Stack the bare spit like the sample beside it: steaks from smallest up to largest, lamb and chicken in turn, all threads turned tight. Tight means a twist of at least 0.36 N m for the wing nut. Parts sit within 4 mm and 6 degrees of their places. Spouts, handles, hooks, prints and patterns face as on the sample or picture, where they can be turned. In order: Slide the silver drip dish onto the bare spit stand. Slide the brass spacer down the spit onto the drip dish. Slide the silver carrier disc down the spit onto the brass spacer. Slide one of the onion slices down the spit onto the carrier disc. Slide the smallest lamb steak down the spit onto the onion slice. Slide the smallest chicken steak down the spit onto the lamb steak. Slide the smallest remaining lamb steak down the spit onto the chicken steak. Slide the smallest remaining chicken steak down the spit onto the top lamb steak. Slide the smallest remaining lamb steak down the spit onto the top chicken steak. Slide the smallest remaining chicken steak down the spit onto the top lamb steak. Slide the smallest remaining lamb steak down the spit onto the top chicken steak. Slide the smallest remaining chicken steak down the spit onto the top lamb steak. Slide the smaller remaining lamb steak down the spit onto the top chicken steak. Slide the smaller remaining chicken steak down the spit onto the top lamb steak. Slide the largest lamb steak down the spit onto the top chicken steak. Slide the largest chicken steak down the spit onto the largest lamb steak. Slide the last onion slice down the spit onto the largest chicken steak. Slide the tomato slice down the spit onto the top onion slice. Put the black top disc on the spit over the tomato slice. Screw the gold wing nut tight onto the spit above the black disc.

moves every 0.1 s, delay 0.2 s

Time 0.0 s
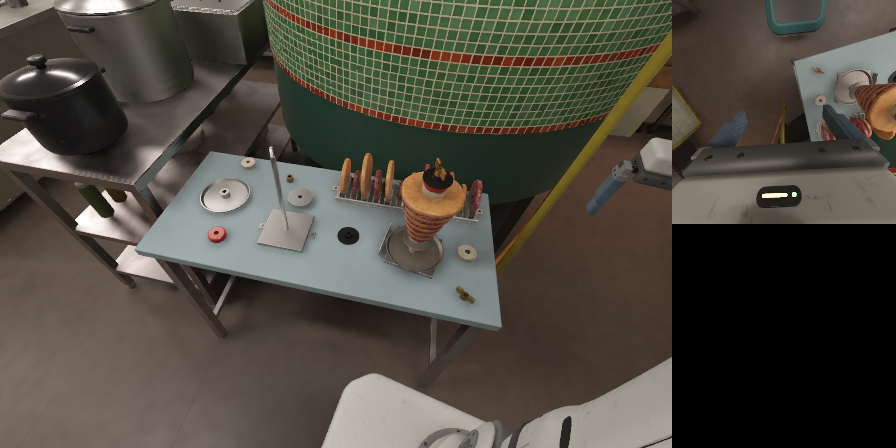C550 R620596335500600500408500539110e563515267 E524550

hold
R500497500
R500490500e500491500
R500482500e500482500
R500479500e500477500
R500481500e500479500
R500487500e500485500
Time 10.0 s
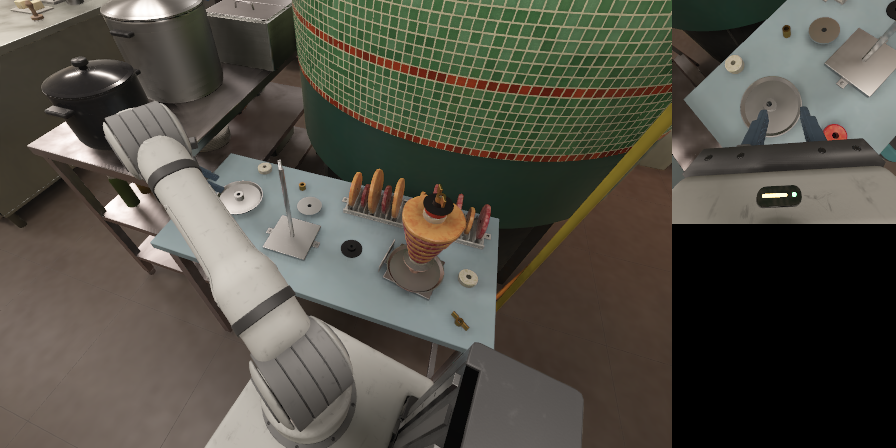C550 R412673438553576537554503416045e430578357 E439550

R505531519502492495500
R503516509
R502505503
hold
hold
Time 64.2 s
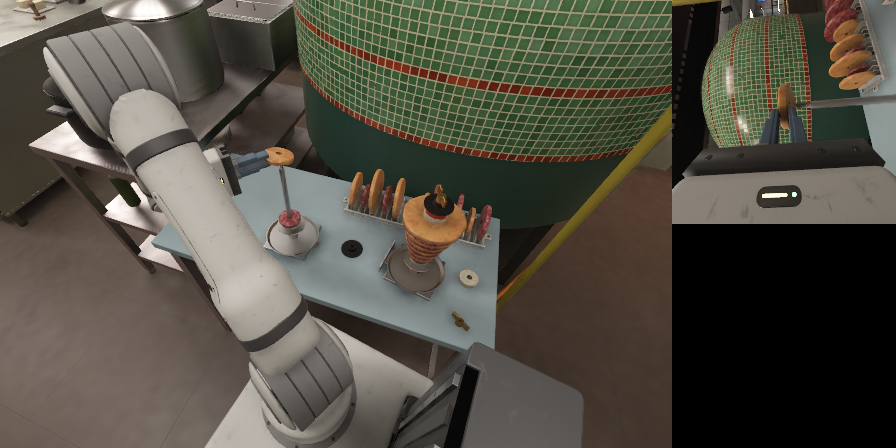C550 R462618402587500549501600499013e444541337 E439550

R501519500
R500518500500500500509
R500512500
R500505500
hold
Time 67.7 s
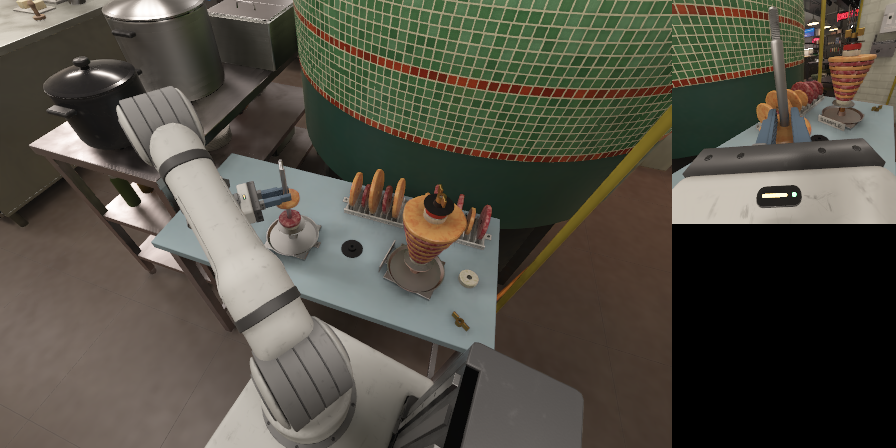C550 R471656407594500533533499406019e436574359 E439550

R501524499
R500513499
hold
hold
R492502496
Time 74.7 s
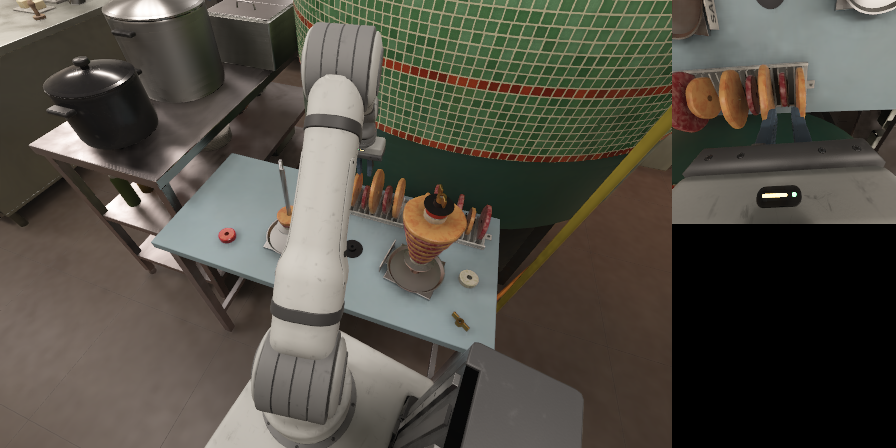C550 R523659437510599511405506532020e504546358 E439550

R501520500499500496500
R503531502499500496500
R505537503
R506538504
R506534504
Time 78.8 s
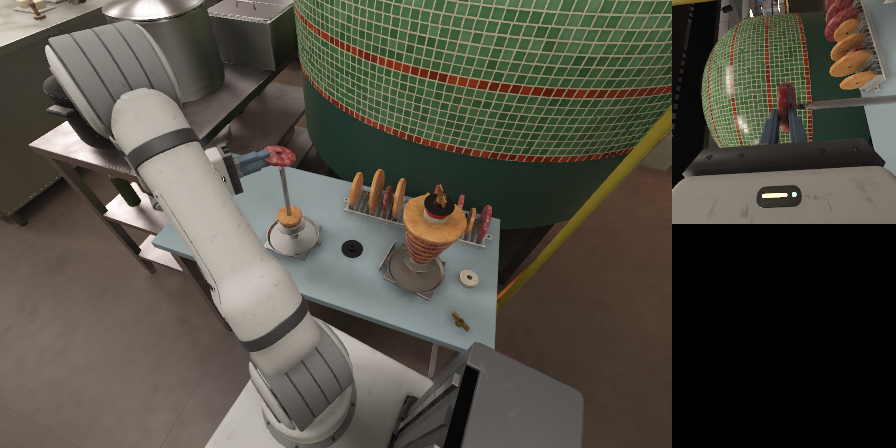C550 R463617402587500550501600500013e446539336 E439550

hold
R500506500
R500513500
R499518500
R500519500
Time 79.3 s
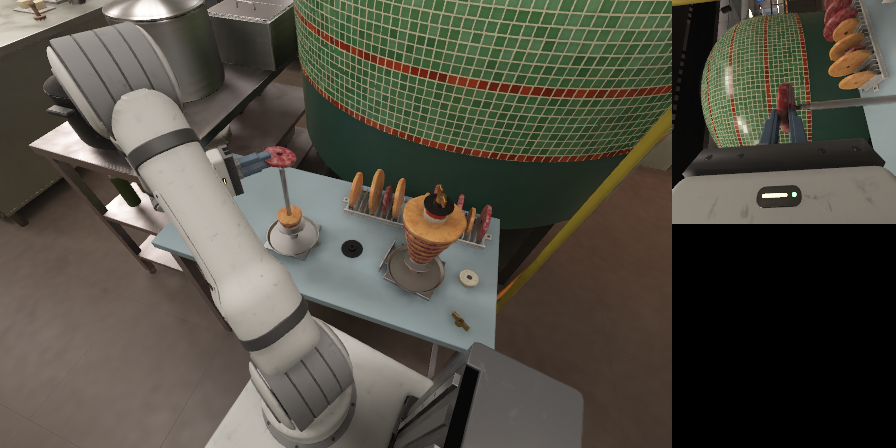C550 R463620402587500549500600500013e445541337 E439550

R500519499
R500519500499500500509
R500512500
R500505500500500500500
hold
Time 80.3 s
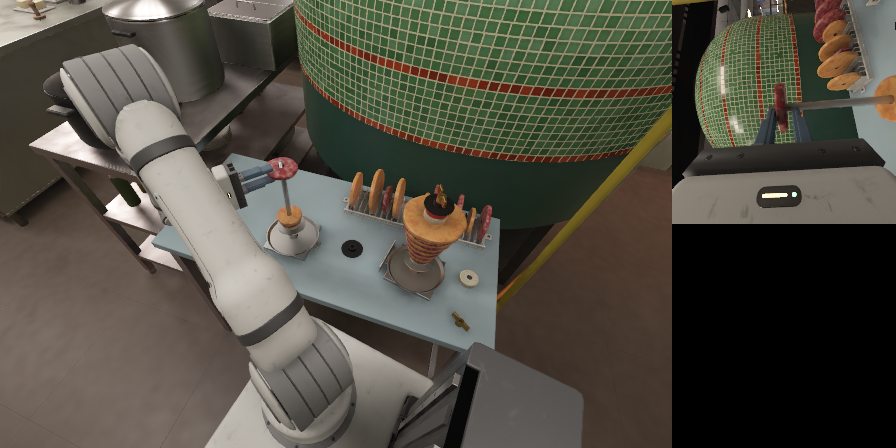C550 R462629402587500549501600499022e440547341 E439550

R484485490485502493500
R493481495475502489500
R499481499467503486497
R504482502464503484500
R508484503463503483500
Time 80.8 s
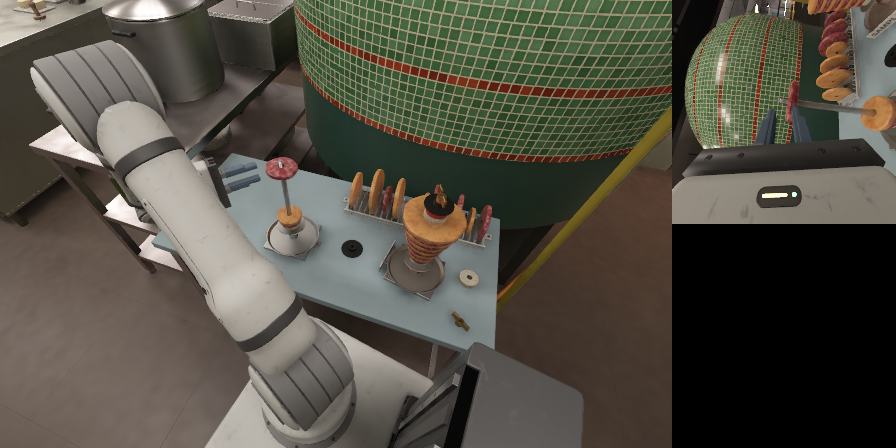C550 R456620398589504545517590459022e440543335 E439550

R510486505462503483500
R512489506462503483500
R514492508462503483500
R516495509462503483500
R521501512466503484500
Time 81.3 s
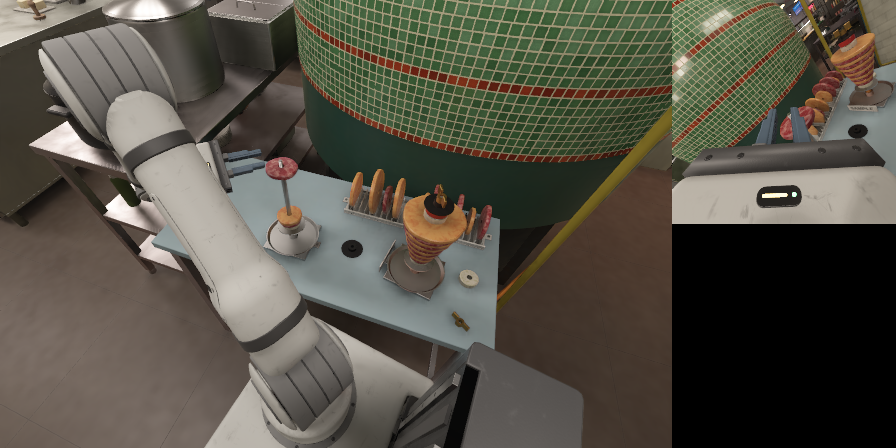C550 R461615401592504538533541415019e445540336 E439550

R523508514473502487500
R518516511485501493500
R511521506
R505520502499500500500
R502517501
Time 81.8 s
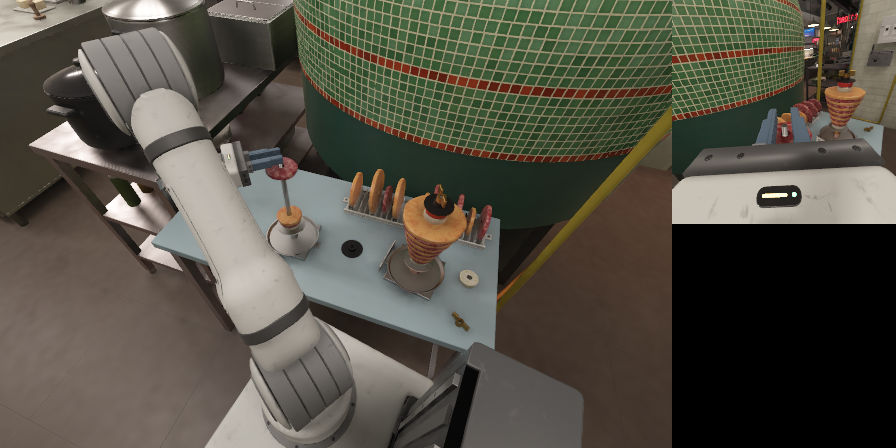C550 R470620406594501533533499406019e447544343 E439550

R500521500
R500530499
R500545500
R500555499
R500561499
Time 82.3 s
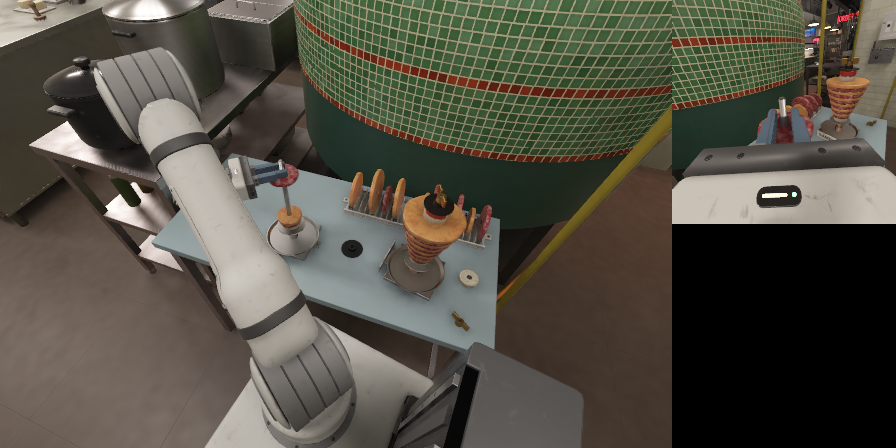C550 R471634407594501533533499406019e443554350 E439550

R501561499
R501554499
R501544499
R501532499
R500523499
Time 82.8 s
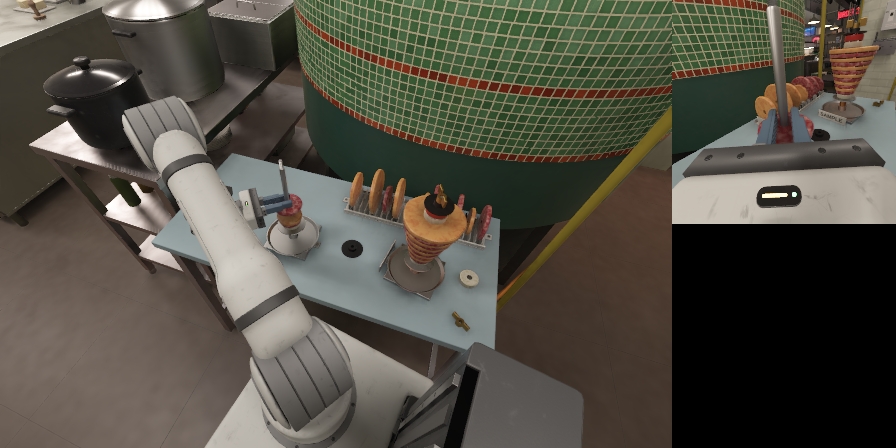C550 R471660407594500534534499406019e436575359 E439550

R500513499
hold
hold
R492501496
R482496493
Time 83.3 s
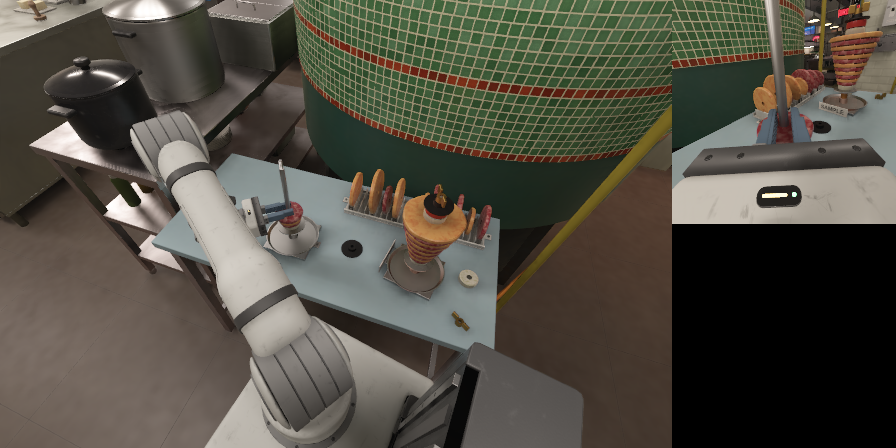C550 R470665407594501534534499406019e435579361 E439550

R471488489501501501500
R468478487502502502507
R472466483505507505500
R477454479510513509500
R492447479514517513500
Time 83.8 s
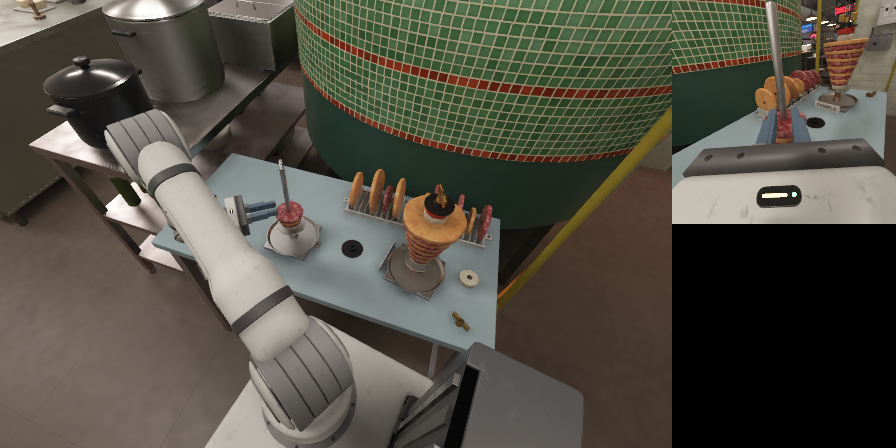C550 R458656400596503529529503404020e429572353 E439550

R509445481516520516500
R526449485517523517500
R537455488517523516500
R546464492517523516500
R551471495518523516500
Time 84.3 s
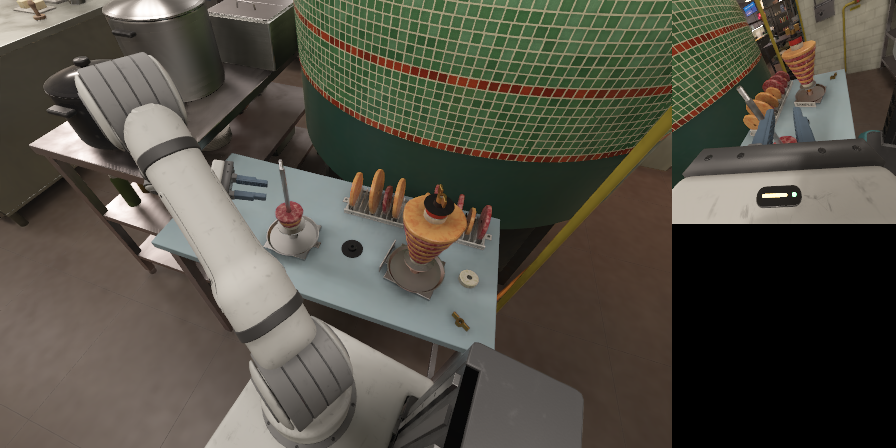C550 R464630391596527498489533406026e445546344 E439550

R555478498518522516500
R556483500517522516500
R557489502517522516500
R558494505517522516500
R558499506517522516500
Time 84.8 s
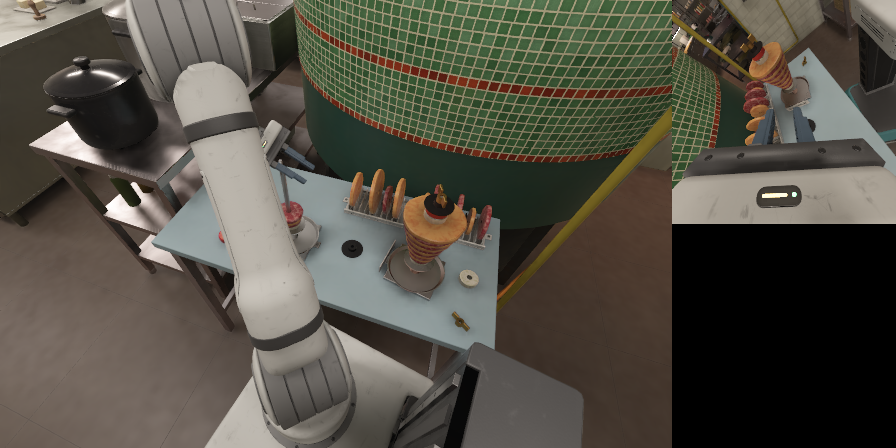C550 R493619390577559475442549435026e472529336 E439550

R558502507518522516500
R558505509518521516500
R557508510518521516500
R556511511517521516500
R556513511517522516500
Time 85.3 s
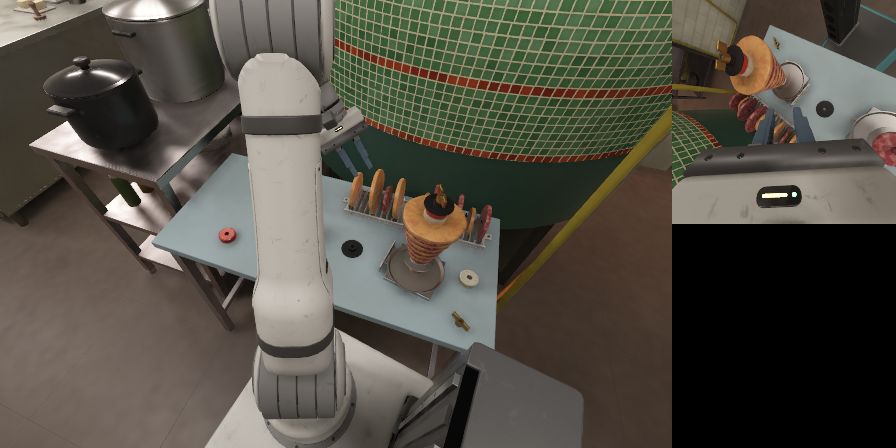C550 R523621394543586474410539481026e493524330 E439550

R556515513518522516500
R556518513517521516500
R555520513515518513500
R555522513512514510500
R555523513507508506500
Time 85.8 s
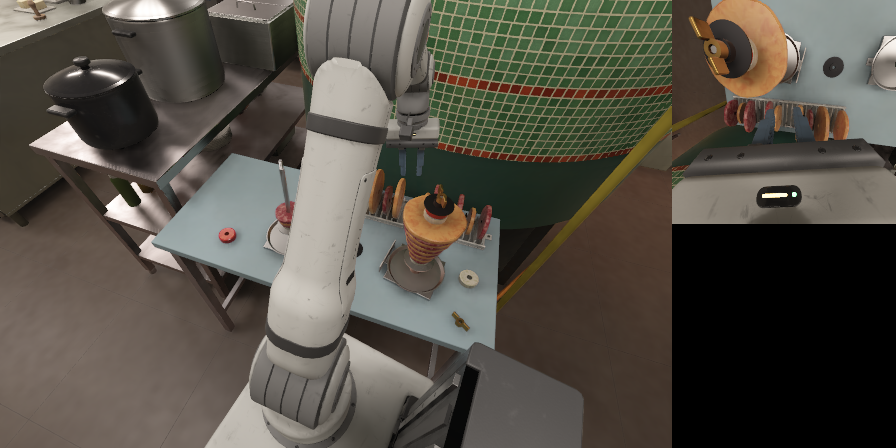C550 R553630401509599492404510526026e513528332 E439550

R555526512503503503500
R555529512
R553531511
R551534511500500499500
R549538511
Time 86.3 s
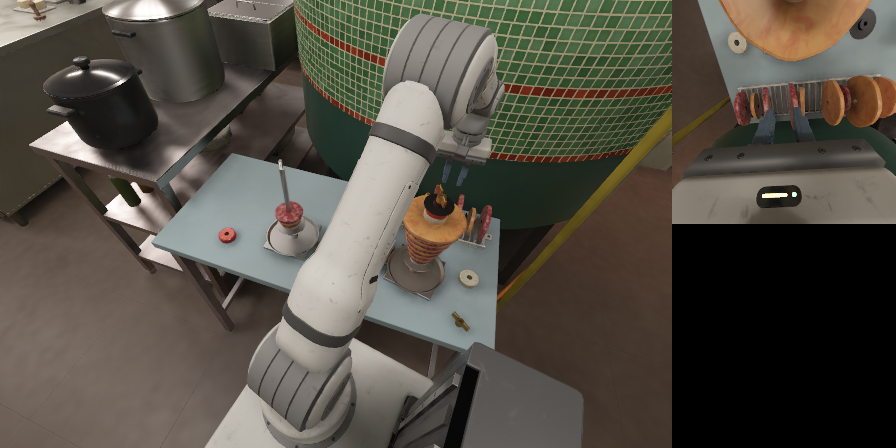C550 R582644408501600498406502534026e533543342 E439550

R545542510
R538545509
R525541506
R513533504
R504518502
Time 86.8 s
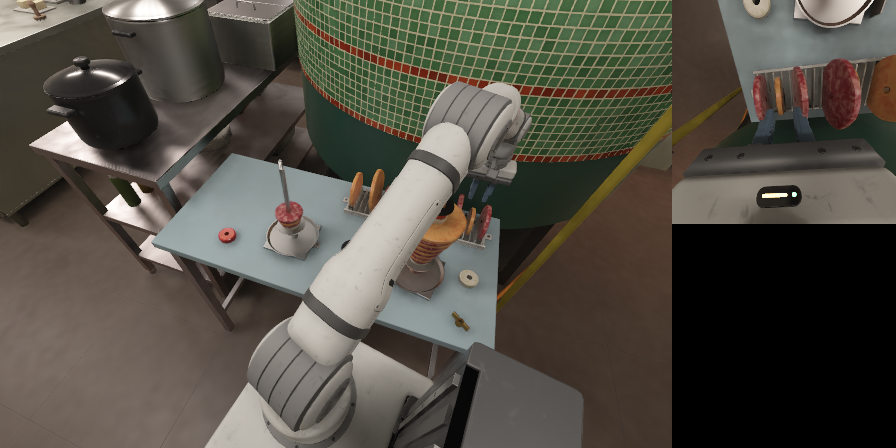C550 R605667413502600498406502535026e549565351 E439550

hold
hold
R499500500
R499502500
R499509501
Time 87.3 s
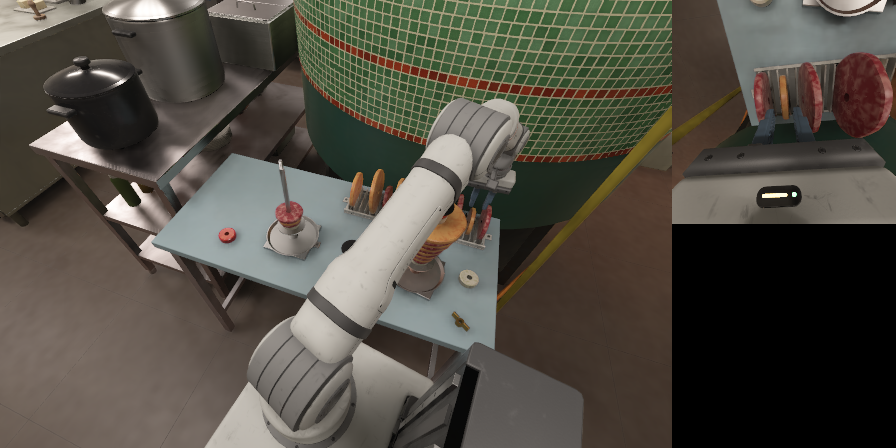C550 R606670413502600499406503534026e550569352 E439550

R500517501
R500523500
R501523500
R500518500
R500512500500500499485
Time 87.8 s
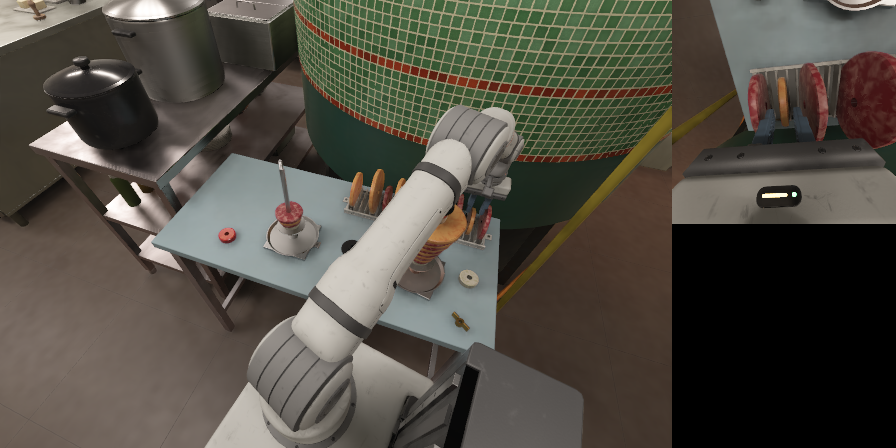C550 R606678413502600498406503534026e552574354 E439550

R500506500
R500503500
hold
hold
hold
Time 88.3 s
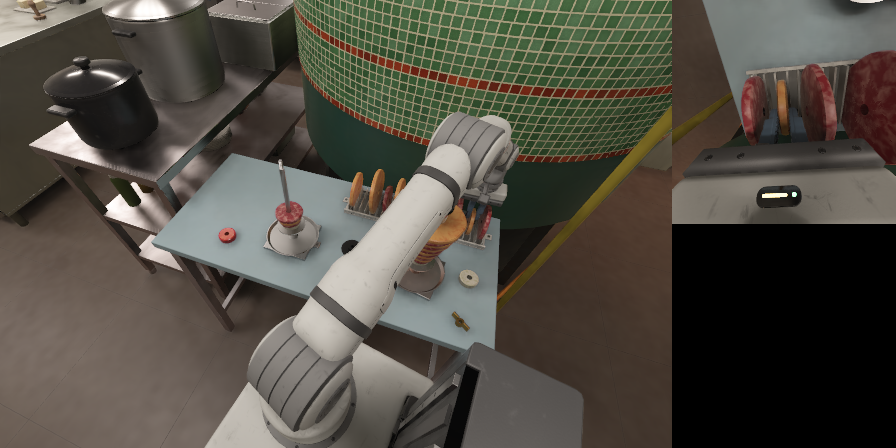C550 R606682413503600498406503534013e552576355 E439550

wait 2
R501486500501499502500
R501471500
R501458500501499502500
R499451499
R495443499
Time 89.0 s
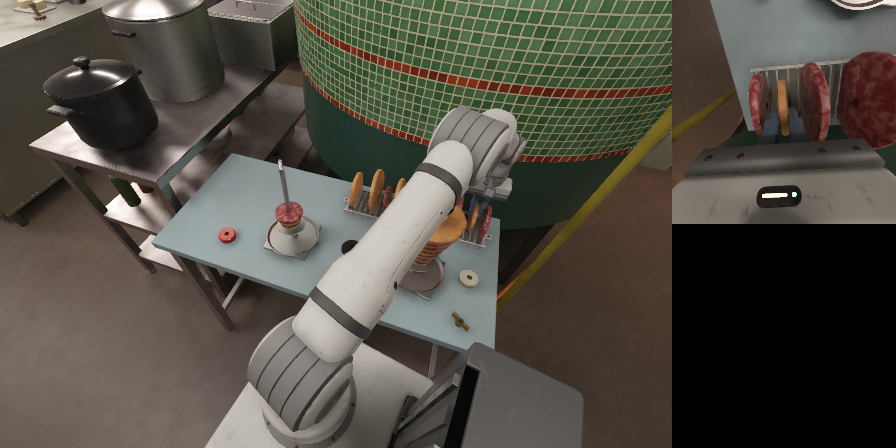C550 R606672413501600500406501533013e551570352 E439550

R488439498500500501500
R476440496
R466445494
R456452493
R450458492
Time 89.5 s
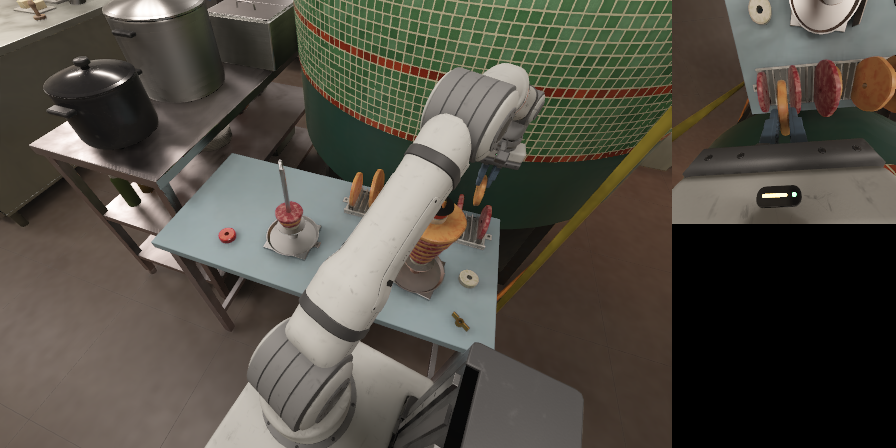C550 R597641411500600500405500533013e541551345 E439550

R445464492499499499500
R442468492499498497500
R442473491497494489500
R443476491494489481500
R444478492493485474500
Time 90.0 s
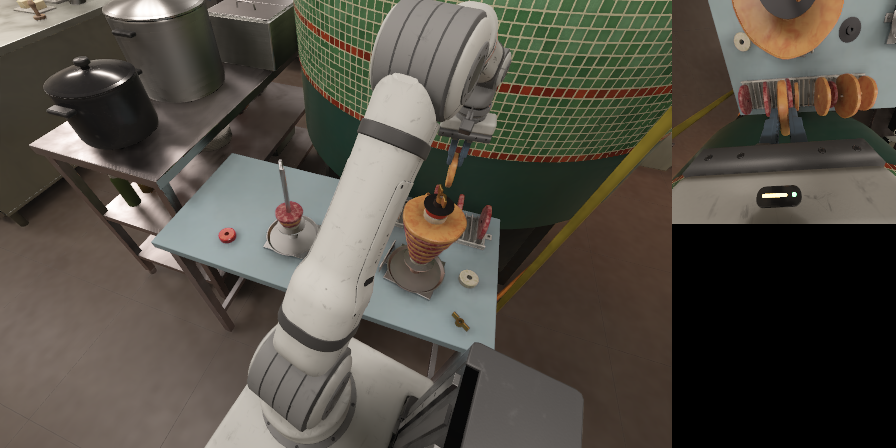C550 R568623406508600498405508529013e520531334 E439550

R444480494494483469500
R443481495496482467500
R442482496498482467500
R442484498500482467500
R442486499502482467500
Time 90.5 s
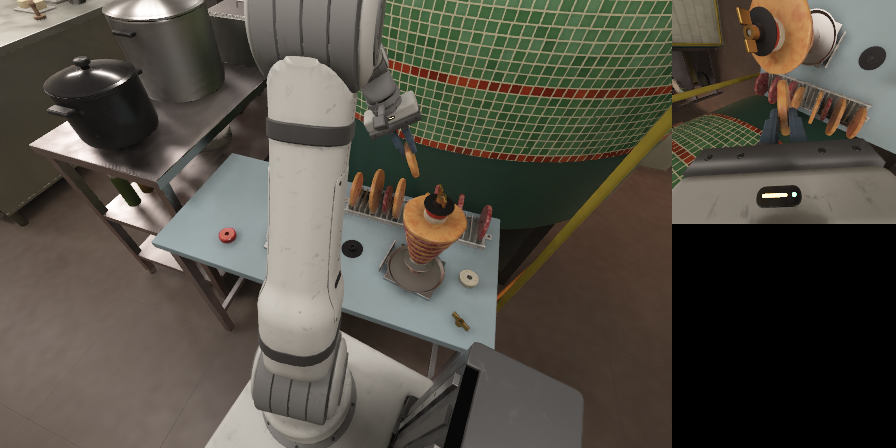C550 R535612402565576503424565496013e495520323 E439550

R440488501505483468500
R438489502507483468500
R436492502509482469500
R435495502511482470500
R434499502511485475500
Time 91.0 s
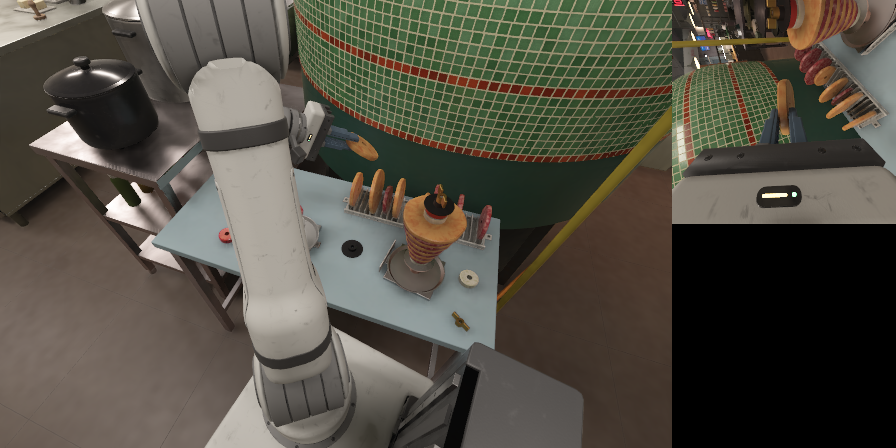C550 R506606402590531531471595488013e476522324 E439550

R434505502509489481500
R437514500505494489500
R441521499502498496500
R454524499
R469523500
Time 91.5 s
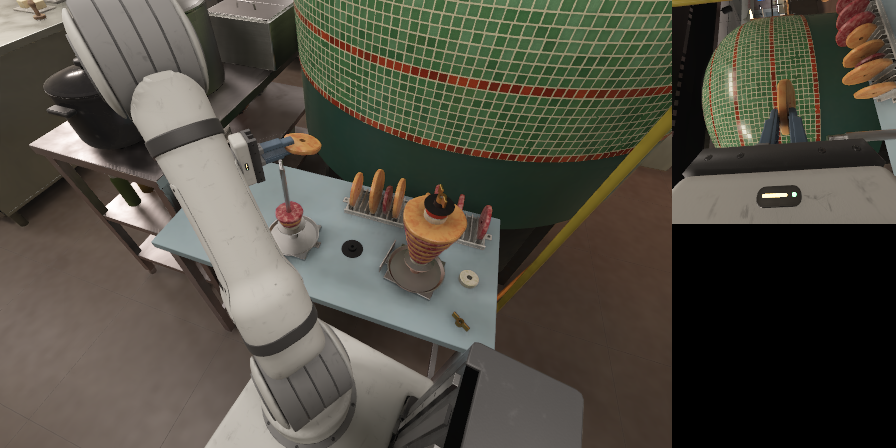C550 R472610402587499550501600499013e453534333 E439550

R486514500
R497505500
hold
hold
hold
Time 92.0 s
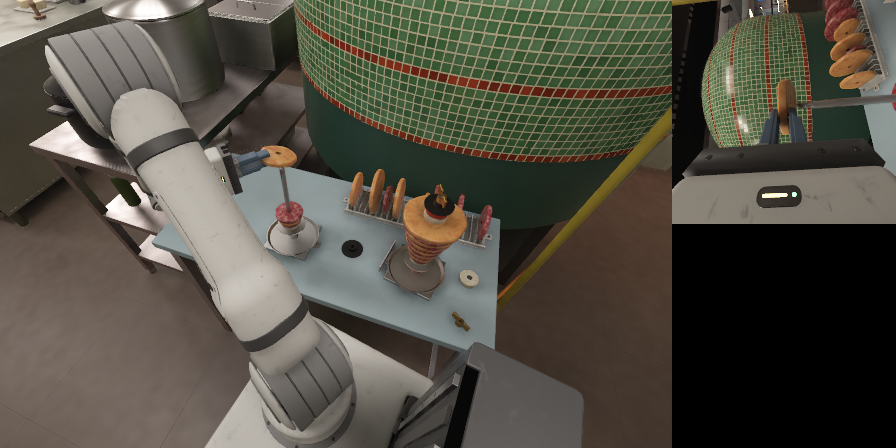C550 R463616402587500549501600499013e445539336 E439550

hold
hold
R501499500
hold
hold
R500500500
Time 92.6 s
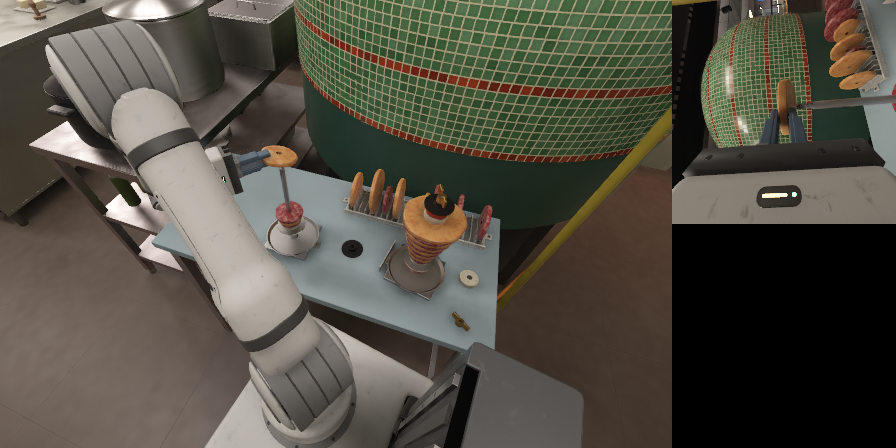C550 R464616402587500549500600499013e446539336 E439550

hold
R500503500
R501509500
R501515500
R500519500
R500521500
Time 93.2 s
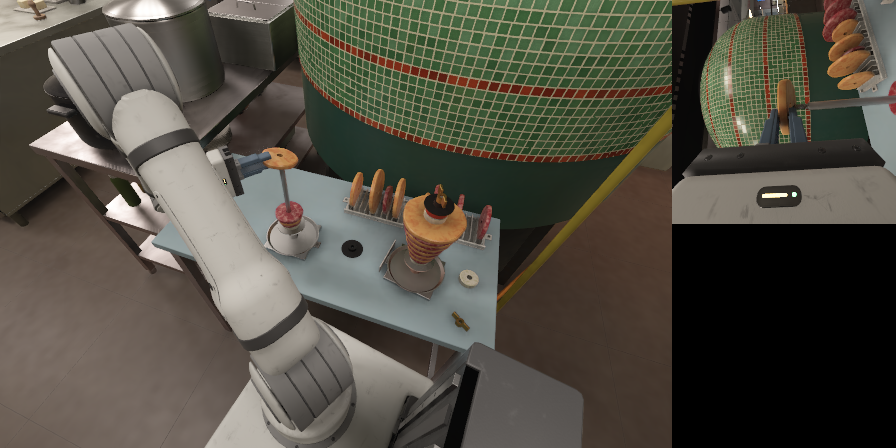C550 R464620402587500549501600499013e444541337 E439550

R500520500
R500516500500500500509
R500508500
R501503499
hold
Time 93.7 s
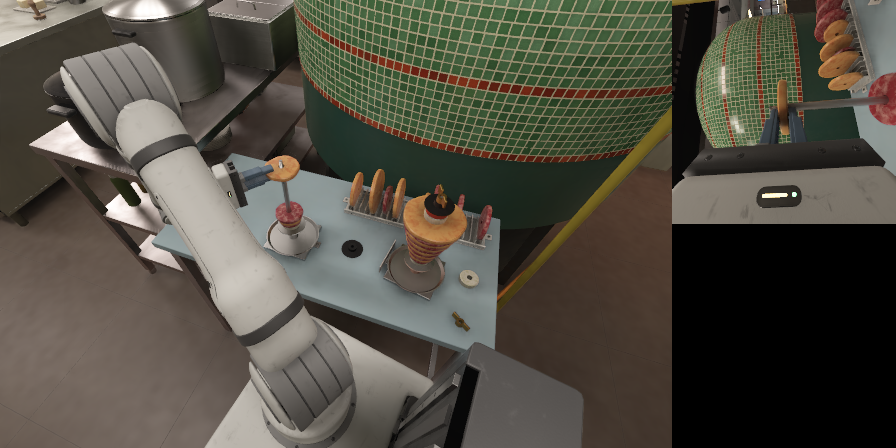C550 R463628403587499549501600499016e441547342 E439550

R500500500
hold
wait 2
R491500494
R482498489499500499500
R478492487494500497500
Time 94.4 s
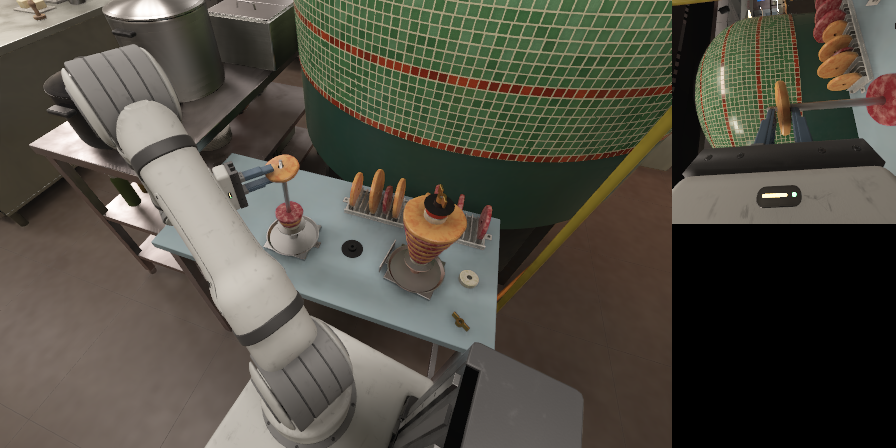C550 R463629402587500549501600499022e440547341 E439550

R481486489488501495500
R490482494477502490500
R499480499468503485497
R505481502463504483500
R508483503462504483500
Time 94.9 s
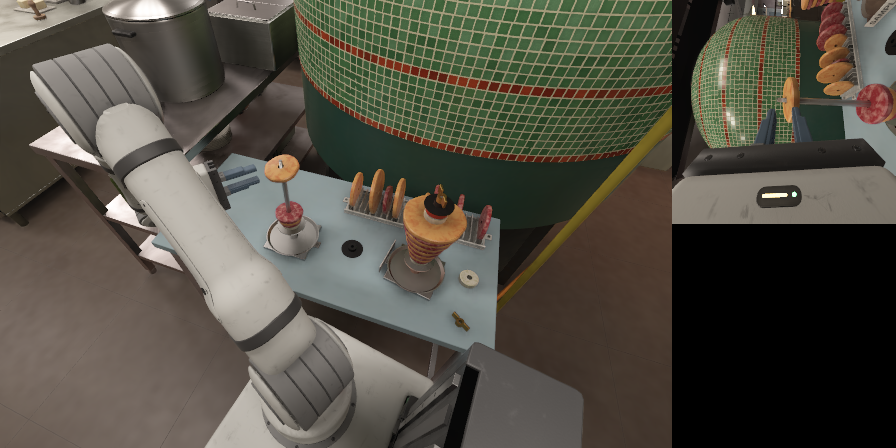C550 R455623397588502547512596474022e439543335 E439550

R510485505461503483500
R512488507461503483500
R515491508461503482500
R517495510462503483500
R522501512466503485500
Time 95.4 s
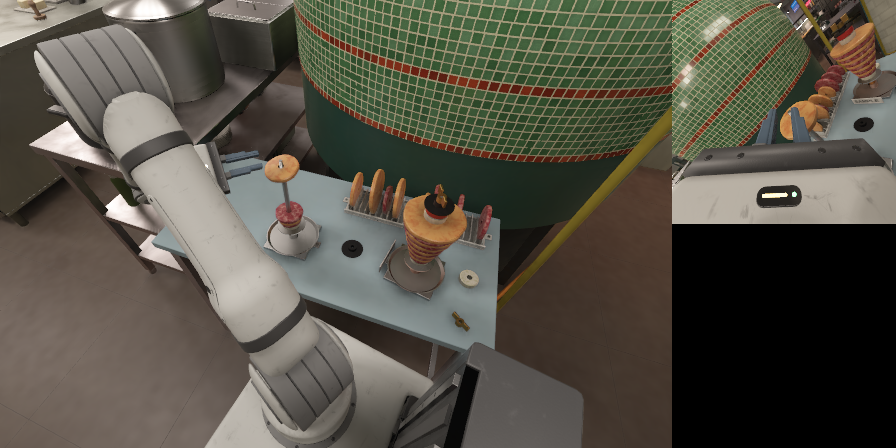C550 R460615400592504539532549419019e445540336 E439550

R524508514472503487500
R520517512484501492500
R512522507494500497500
R505520502
R502517501
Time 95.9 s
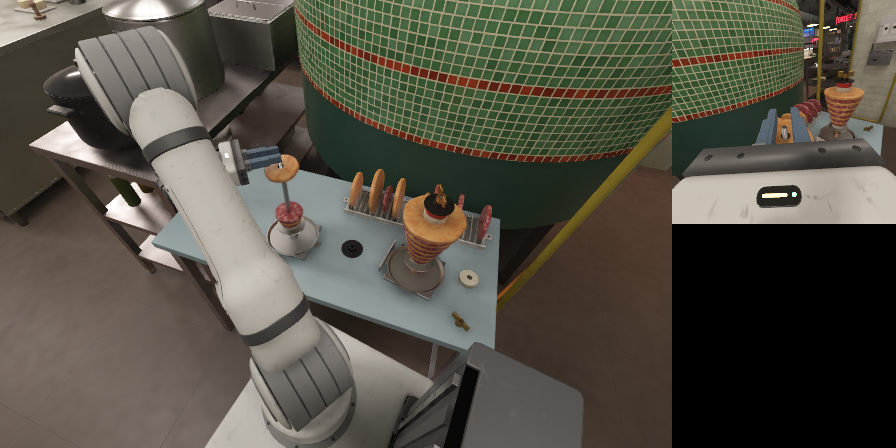C550 R471620406594501533533498406019e447544343 E439550

R500521500
R500528500
R500542500
R500552500
R500558500
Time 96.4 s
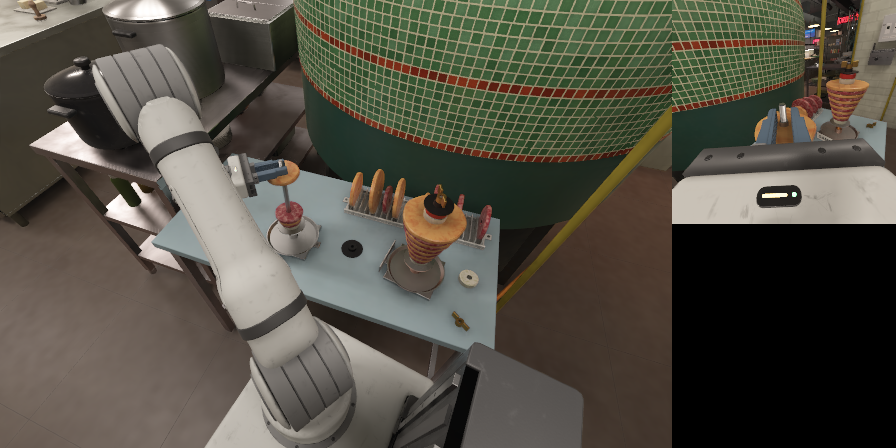C550 R471630407594500533533499406019e443553350 E439550

R500558500
R500550500
R500540500
R500529499
R500521499
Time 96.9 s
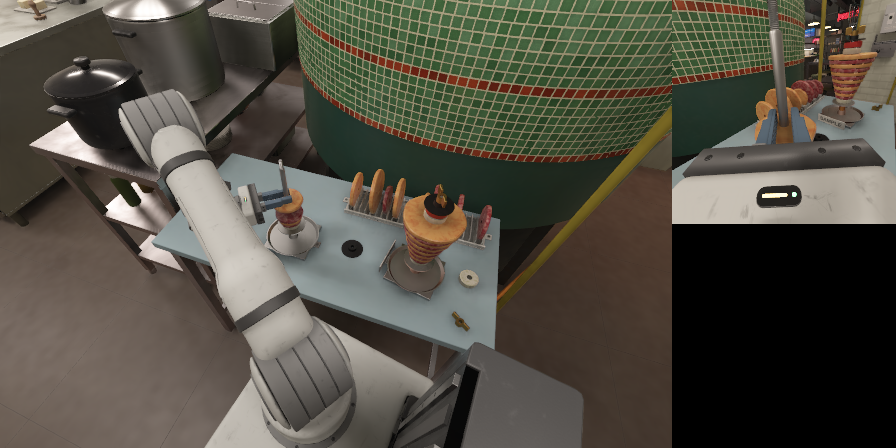C550 R471658407594500533533499406019e436573359 E439550

R500512500
R500507500
hold
hold
R491502497
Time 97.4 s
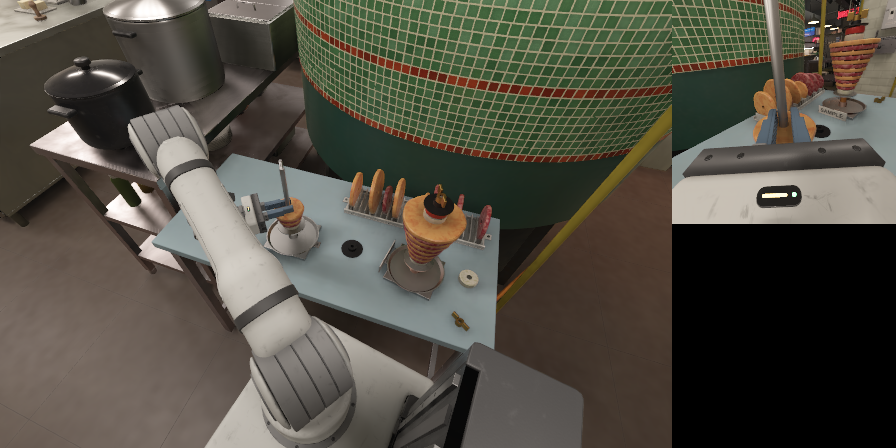C550 R471662407594500533533499406019e435576360 E439550

R482497495
R475489499
R477479508501501501500
R490473524504505504500
R502470538509511508504
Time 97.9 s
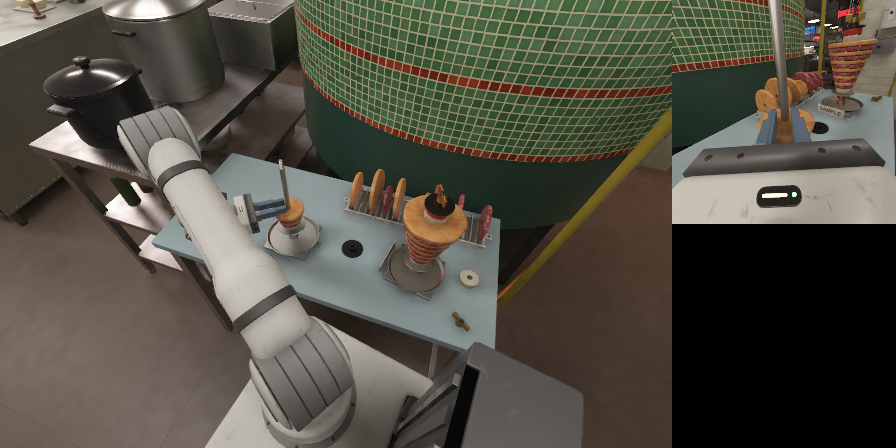C550 R463657407594501533533499406019e433573357 E439550

R519472542516519514500
R532477538521525519500
R542483532524528521500
R547488526525528522500
R551493520524528522500
